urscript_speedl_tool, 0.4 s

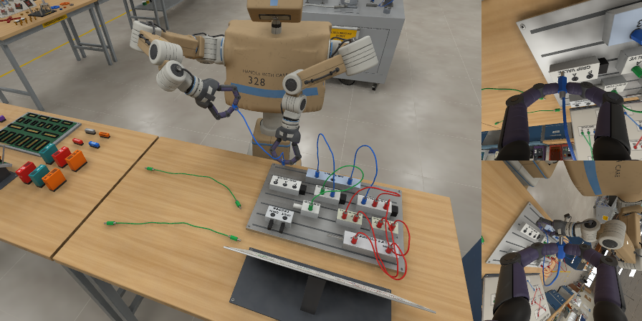R -36 529 832, 74 62 25, 54 -78 32, 6, tips 0 -13 129, 0 10 130. L 127 770 809, -14 94 -30, 87 -2 -50, 7, tips 0 13 130, 0 -11 130. Base. Camera 871, -3 68 73, 100 4 0

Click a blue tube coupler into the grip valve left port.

speedl(in_tool([0.011, -0.122, 0.082, 0.46, -0.11, -0.96]), a=5) # right
rq_move(255) # right
set_thumb([0.000, 0.000, 0.000]) # right
set_index([0.000, 0.000, 0.000]) # right
speedl(in_tool([-0.043, 0.121, 0.053, -0.31, -0.35, -0.89]), a=5) # left
rq_move(255) # left
set_thumb([0.000, 0.000, 0.000]) # left
set_index([0.000, 0.000, 0.000]) # left
set_base([0.000, 0.000, 0.000])
